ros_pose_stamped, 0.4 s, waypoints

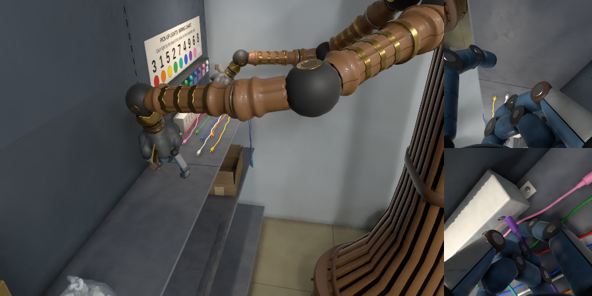R 889 -382 1027, 60 1 -80, -80 -2 -60, 0, tips 0 27 137, 10 4 178, 0 -23 93, -11 4 178. L 796 376 1104, 1 -40 -92, 53 78 -33, 0, tips 0 -28 136, 54 0 179, 0 22 88, -55 0 179. Base. Camera 399 1190 1641, 24 -84 -48, -97 -24 -5
right_pose: {position: {x: 0.8894, y: -0.3821, z: 1.0266}, orientation: {x: -0.678, y: 0.663, z: -0.224, w: 0.226}}
right_gripper: {position: 0.0000}
right_thumb: {thumb_x: 0.0000, thumb_y: 0.0275, thumb_z: 0.1371}
right_index: {index_x: 0.0104, index_y: 0.0042, index_z: 0.1779}
right_middle: {middle_x: 0.0000, middle_y: -0.0235, middle_z: 0.0929}
right_ring: {ring_x: -0.0105, ring_y: 0.0039, ring_z: 0.1777}
left_pose: {position: {x: 0.7955, y: 0.3761, z: 1.1043}, orientation: {x: 0.268, y: 0.942, z: -0.194, w: 0.058}}
left_gripper: {position: 0.0000}
left_thumb: {thumb_x: 0.0000, thumb_y: -0.0280, thumb_z: 0.1364}
left_index: {index_x: 0.0544, index_y: 0.0003, index_z: 0.1786}
left_middle: {middle_x: 0.0005, middle_y: 0.0216, middle_z: 0.0881}
left_ring: {ring_x: -0.0548, ring_y: 0.0003, ring_z: 0.1790}
base: {forward: 0.0000, left: 0.0000, turn_left: 0.000}

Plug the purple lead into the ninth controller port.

right_pose: {position: {x: 0.8827, y: -0.3822, z: 1.0239}, orientation: {x: -0.677, y: 0.663, z: -0.226, w: 0.228}}
right_thumb: {thumb_x: 0.0000, thumb_y: 0.0341, thumb_z: 0.1233}
right_index: {index_x: 0.0022, index_y: -0.0017, index_z: 0.1737}
right_middle: {middle_x: 0.0000, middle_y: -0.0224, middle_z: 0.1044}
right_ring: {ring_x: 0.0010, ring_y: -0.0029, ring_z: 0.1711}
left_pose: {position: {x: 0.7963, y: 0.3759, z: 1.1038}, orientation: {x: 0.268, y: 0.942, z: -0.194, w: 0.058}}
left_thumb: {thumb_x: 0.0000, thumb_y: -0.0317, thumb_z: 0.1276}
left_index: {index_x: 0.0540, index_y: 0.0003, index_z: 0.1782}
left_middle: {middle_x: 0.0005, middle_y: 0.0215, middle_z: 0.0917}
left_ring: {ring_x: -0.0546, ring_y: 0.0003, ring_z: 0.1791}
base: {forward: 0.0005, left: 0.0000, turn_left: 0.001}
